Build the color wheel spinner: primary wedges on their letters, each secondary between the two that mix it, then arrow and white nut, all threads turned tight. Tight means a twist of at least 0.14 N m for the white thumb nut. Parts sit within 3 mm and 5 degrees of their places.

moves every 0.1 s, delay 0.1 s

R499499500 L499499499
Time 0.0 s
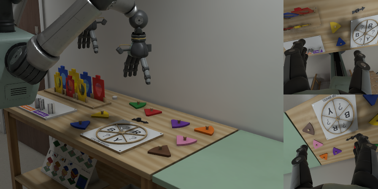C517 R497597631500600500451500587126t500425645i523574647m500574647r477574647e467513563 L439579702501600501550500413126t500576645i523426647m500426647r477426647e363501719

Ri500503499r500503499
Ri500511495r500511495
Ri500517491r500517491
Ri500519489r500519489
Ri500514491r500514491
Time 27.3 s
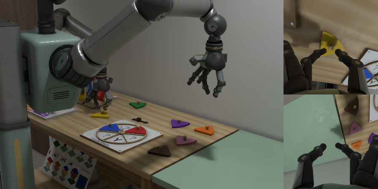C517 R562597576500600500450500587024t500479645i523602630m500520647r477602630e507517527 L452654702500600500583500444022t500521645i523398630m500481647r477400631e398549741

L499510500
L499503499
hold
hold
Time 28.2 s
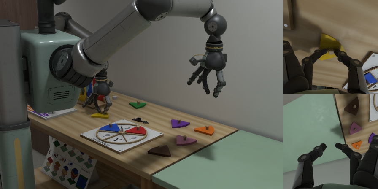C517 R562597576500600500450500587024t500479645i523602630m500520647r477602630e507517527 L452658702500600500583500444015t500518645i523398630m500485647r477398630e400553742

Lt500494500m500506500
Lt500497499m500505498
Lt500496498i500503502m500508496r500505504
Li500505504r500506505
Lt500493498i500506505m500510497r500506505
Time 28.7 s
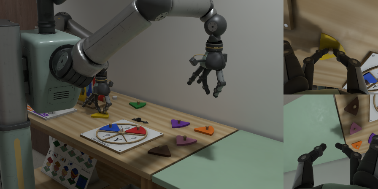C517 R562597576500600500450500587024t500479645i523602630m500520647r477602630e507517527 L452658702500600500583500444011t500515646i523399630m500487647r477398630e400553742

Lt500493498i500506505m500509497r500506505
L500491499501501500500i500506505r500506505
L500477498i500505504r500507505
L502466491500507500500
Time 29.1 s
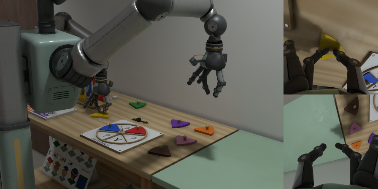C517 R562597576500600500450500587024t500479645i523602630m500520647r477602630e507517527 L452656702500600500582500443010t500515645i523405636m500487647r477405636e400553742

L504460481499518500500i500500499r500502501
L508467469500527500500r500502501
L511483456500533500500e542479483
L514496449500536501500i500497498r500503501e554482479
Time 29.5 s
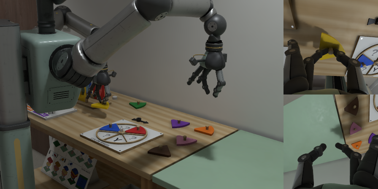C517 R562597576500600500450500587024t500479645i523602630m500520647r477602630e507517527 L454642694501600500567500425010t500515645i523409639m500487647r477410639e402544739

L515499447499539501500e556487475
L514500447499541500500e554490471
L513500447499542499500e552492466
L513499447499543499500e549494463
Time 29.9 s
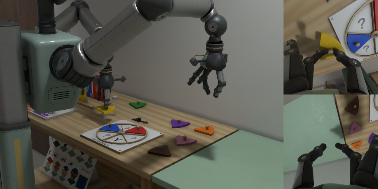C517 R563597576500600500450500587024t500479645i523602630m500520647r477602630e507517527 L461641671499600501515501401010t500515645i523407637m500487647r477414640e426537728

L514499448499542500500e545496461
L514500448499541500500e541496457
L514500448499540500500
L514499448499538500500
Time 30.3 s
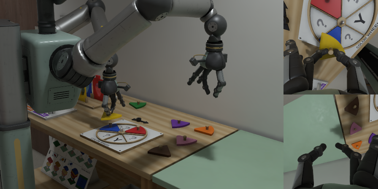C517 R563597576500600500450500587024t500479645i523602630m500520647r477602630e507517527 L466641647499600501452500412010t500515645i523406637m500487647r477413640e446534709

L514500448499536500500
L512505453499530499500
L510513462499523499500
L507519475500516500500
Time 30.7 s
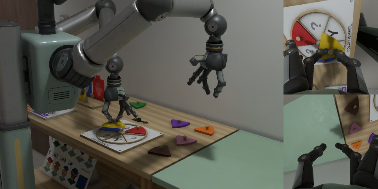C517 R563597576500600500450500587024t500479645i523602630m500520647r477602630e507517527 L472642625499600501414500449010t500515645i523406637m500487647r477413640e459534688

L503520487
L500514495499501499500
L499505499
hold
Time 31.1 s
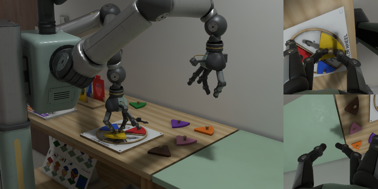C517 R563597576500600500450500587024t500479645i523602630m500520647r477602630e507517527 L475650617499600501408499462010t500515645i523406637m500487647r477413640e465540679

hold
hold
hold
hold
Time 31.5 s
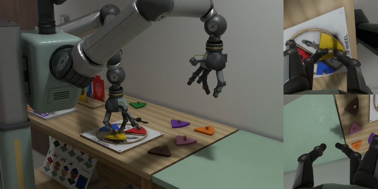C517 R563597576500600500450500587024t500479645i523602630m500520647r477602630e507517527 L474650617499600500408500461010t500515645i523406637m500487647r477413640e465540680

hold
hold
hold
L498500501
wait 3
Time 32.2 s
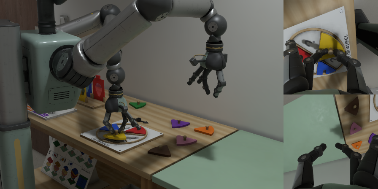C517 R563597576500600500450500587024t500479645i523602630m500520647r477602630e507517527 L474650617499600500408500461010t500515645i523406637m500487647r477413640e465540680

L499502501500499501500
L500504502501498503500
L499506502
L499506500
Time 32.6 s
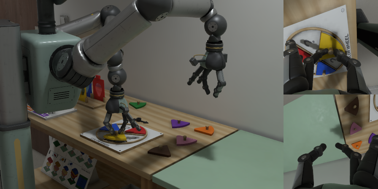C517 R563597576500600500450500587024t500479645i523602630m500520647r477602630e507517527 L474652618497600501409498459010t500515645i523406637m500487647r477413640e465541680

L499505500
L498504500
L498504500
L499503501
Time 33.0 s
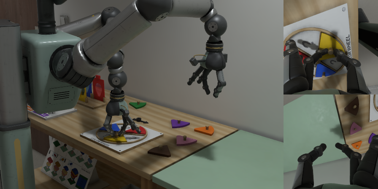C517 R563597576500600500450500587024t500479645i523602630m500520647r477602630e507517527 L474654617497600501409498460010t500515645i523406637m500487647r477413640e466543679

L499502501
hold
hold
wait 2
L499499500500499500500t500497499m500505499
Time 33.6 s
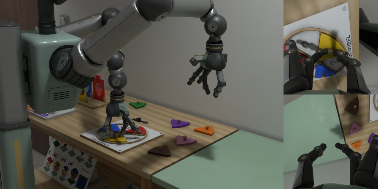C517 R563597576500600500450500587024t500479645i523602630m500520647r477602630e507517527 L474655618497600501409497460010t500514645i523406637m500487647r477413640e466543679

Lt500499500m500501500
L499499500500499499500t500501500m500499500
hold
Lt500501499m500499499
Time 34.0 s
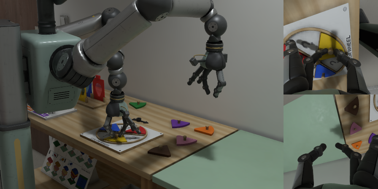C517 R563597576500600500450500587024t500479645i523602630m500520647r477602630e507517527 L474655617497600501409498458012t500516646i523406637m500485648r477413640e466543679

Lt500501500
Lt500505500m500495500r500499499
Lt500507500i500495496m500495500r500492495
Lt500505500r500491494
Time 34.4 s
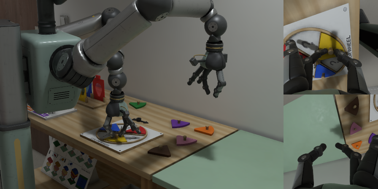C517 R563597576500600500450500587024t500479645i523602630m500520647r477602630e507517527 L474655617497600501409498458017t500518646i523406637m500483647r477413640e466543679

Lt500502499i500495496r500491494
R499501503500498500500m500499500 L498497502i500496496m500500499r500493495
R500509515500488500500 L495483509500499500500i500496496r500495496
R502519529500475500500 L492468518500496500500i500496496r500496497e484477521
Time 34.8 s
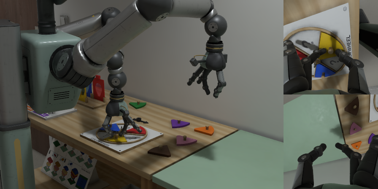C517 R563598577500600500448500585024t500479645i523602630m500520647r477602630e507517527 L474654618497600501409498458023t500521645i523402633m500480647r477403633e466543679

R504526540500463500500e518509531 L486465532500491500500r500496497e475474535
R505530545500454500500e521515534 L481470544499485500500e468479547
R504529543500451500500e521519532 L479476550499481500500i500495495r500498498
R504528540501450500500e519521531 L478479553500478500500
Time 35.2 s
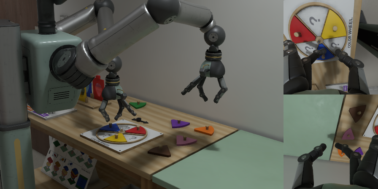C517 R565610594499600499409499542023t500479645i523602630m500519647r477602630e514521539 L469640634498600500418498443022t500521645i523403634m500481646r477398630e456533694

R504526537501451500500e516521530 L477482552501477501500
R504525536501449499500e513519533 L477481552501476501500
R503524536501449499500e511519534 L478481552500475500500
R503525537501450500500e510522536 L477481553501474500500r500500501
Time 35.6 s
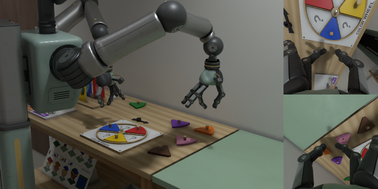C517 R568622610500600500405499468023t500479645i523602630m500519647r477602630e521529553 L460632657498600499442498418022t500521645i523402634m500481646r477398629e436529716

R503526537500450500500e508523539 L477481553501473500500
R504526537500450499500e505524540 L479482552501474500500r500500501
R505527539501450499500e502527543 L479482552501475500500e435509520
R505528541501451500500e499531547 L479481552501476500500e436506512
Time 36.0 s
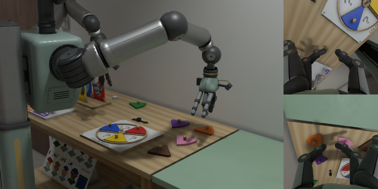C517 R571633627500600499453499412023t500479645i523602630m500519647r477602630e525538569 L451624681499600499479499402022t500521645i523402634m500481646r477398629e406530732

R504527540501457500500e496533548 L479481552501477500500r500499499e441502504
R504525536501465500500e492531546 L480481551501479500500e447506501
R503520529501477500500e489527541 L482482548501482500500e459512500
R503514522500487499500e489524533 L484484543501486501500e468505497
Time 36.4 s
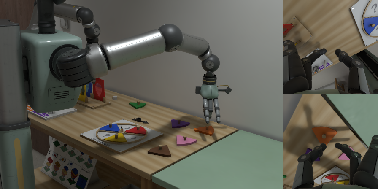C517 R573645644499600500510500400023t500479645i523602630m500519647r477602630e523551589 L442616703500600498512498401022t500521645i523402634m500481646r477399631e378533736

R502506512 L487487534501491501500e477494492
L490490524502495500500e485490491
R500499497501500500500 L494493513e494492494
R499499497
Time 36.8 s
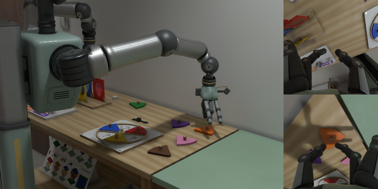C517 R574648649500600499517499401023t500479645i523602630m500519647r477602630e520557598 L437612717500600499525499403022t500521645i523402634m500481646r477399631e366534734

hold
hold
hold
hold
